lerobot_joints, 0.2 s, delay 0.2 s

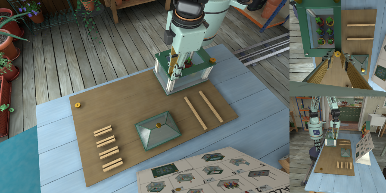R joints -17 35 112 0 33 52, 704 209 176, 0 0 -100, 57 82 0, 26. Torso joints 167. Base. Camera 1099 393 680, -37 -34 -86, -66 75 -1
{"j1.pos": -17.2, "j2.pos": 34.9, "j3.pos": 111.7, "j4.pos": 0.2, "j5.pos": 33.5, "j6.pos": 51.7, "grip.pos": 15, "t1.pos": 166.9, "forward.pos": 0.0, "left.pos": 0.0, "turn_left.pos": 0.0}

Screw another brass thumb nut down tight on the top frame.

{"j1.pos": -17.2, "j2.pos": 34.9, "j3.pos": 111.7, "j4.pos": 0.1, "j5.pos": 33.5, "j6.pos": 61.1, "grip.pos": 8, "t1.pos": 166.9, "forward.pos": -0.1, "left.pos": 0.1, "turn_left.pos": 0.0}
